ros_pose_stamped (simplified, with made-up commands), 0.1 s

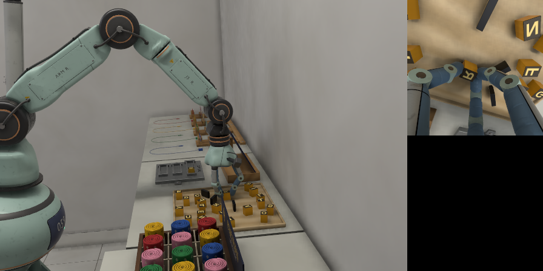R 530 60 831, 0 0 -100, -100 9 0, 14, tips 0 -27 146, 7 6 148, -7 6 148. Base. Camera 404 -1138 1326, 6 96 -25, 99 -8 -6
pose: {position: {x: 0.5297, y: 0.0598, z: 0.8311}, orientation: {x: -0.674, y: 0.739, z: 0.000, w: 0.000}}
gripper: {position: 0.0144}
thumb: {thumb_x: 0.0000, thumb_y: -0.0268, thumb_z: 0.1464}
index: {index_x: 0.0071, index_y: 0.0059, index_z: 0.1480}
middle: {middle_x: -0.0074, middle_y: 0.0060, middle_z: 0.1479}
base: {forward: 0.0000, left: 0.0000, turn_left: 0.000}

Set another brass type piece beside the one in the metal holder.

pose: {position: {x: 0.5297, y: 0.0623, z: 0.8490}, orientation: {x: -0.662, y: 0.749, z: 0.000, w: 0.001}}
gripper: {position: 0.0003}
thumb: {thumb_x: 0.0000, thumb_y: -0.0128, thumb_z: 0.1409}
index: {index_x: 0.0044, index_y: -0.0032, index_z: 0.1447}
middle: {middle_x: -0.0044, middle_y: -0.0040, middle_z: 0.1445}
base: {forward: 0.0000, left: 0.0002, turn_left: 0.000}
